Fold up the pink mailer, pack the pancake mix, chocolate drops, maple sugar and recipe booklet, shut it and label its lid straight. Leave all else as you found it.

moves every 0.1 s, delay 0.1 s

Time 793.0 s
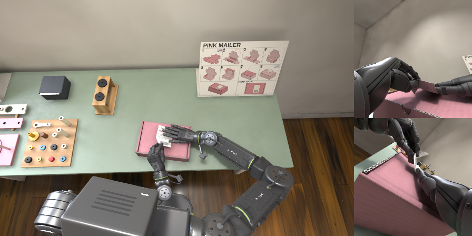C567 R504750325466593511411464529026t546590558i523625576m504633580r485624579l466603572e586687268 L483731314512533594555577466000t513465604i522460604m504460603r490460601l476459591e425731227

Rt501495507i500493508m500493509
Rt501495508i500493508m500492509r500495505 Lt503493498
Ri500492509m500491510r500495505 Lt501498499i498503499
Rt500495508m500491510r500495505 L498499499t500501500i500499500m500499500l500499500
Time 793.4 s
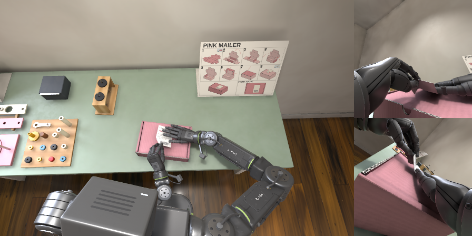C567 R504750325466593511411464529025t546589559i523623578m504632582r485623580l466603572e586688268 L483731314512533594555577466000t514465604i522460604m504460603r490460601l476459591e425731227

Rt501495508i500492509m500490510 Lm500498500r500498500l500498500
Rt501495509i500491509m500490511r500496505 Lt500502500i501499499m500497500r500497500l500497500
Rt500495509i500491509r500495505 Lt500503500i501499499m500497500r500496500l500497500
Rt501494508r500495506 Lt499508500i500494500m500492501r500490500l500493500
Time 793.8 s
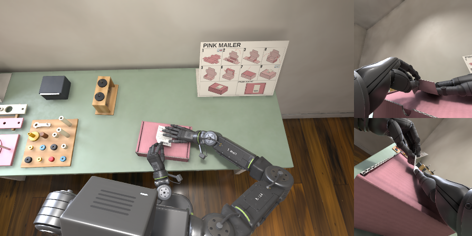C567 R503750325465593511411464528025t546588561i523621580m504631583r485622581l466603572e586688268 L483731314512533594555577466000t514466604i524456604m504458603r490458601l476457591e425731227

Rt501494508m499489511 Lt498516500i497486500m500486502r500486501l499487500
Rt502495507i499492508 Lt497523500i494480500m500486502r500483501l500483501
Rt502495507m499489511 Lt497525500i495485500m500487501l500487501
Rt502495506i499492508m499489511 Lt496520501i497494501r500493500l500490500
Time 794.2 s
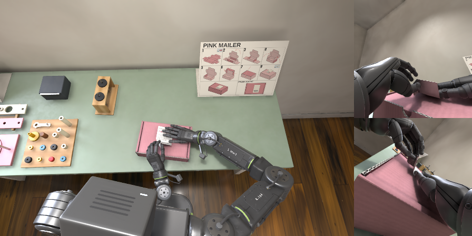C567 R504750325466593511411464528026t546585566i523619582m504629586r485622581l466603572e586688268 L483731314512533594555577466025t514479604i520440605m504444605r490442602l476442592e425731228

Rt501497503i499494507 Lt499502501i498500501l501495499
Rt502497503 Lt500494501m500498500
Rt502497502i500494506 Ll501499500
Ri500494506 Lt501496500
